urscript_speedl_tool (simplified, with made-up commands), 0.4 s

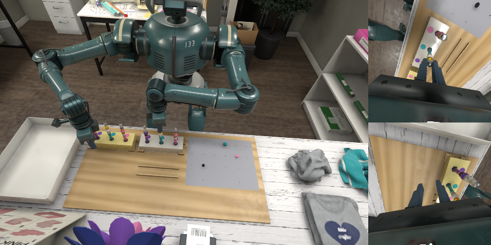R -343 706 467, 0 100 0, -34 0 94, 32. L -79 683 532, 0 100 0, 15 0 -99, 13. Base. Camera 1647, 3 77 64, 100 -3 0

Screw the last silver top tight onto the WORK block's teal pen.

right: speedl(in_tool([0.000, 0.000, 0.000, 0.00, 0.00, 0.00]), a=5)
right: rq_move(181)
left: speedl(in_tool([0.000, 0.000, 0.000, 0.01, 0.00, 0.02]), a=5)
left: rq_move(197)
set_base([0.000, 0.000, 0.000])
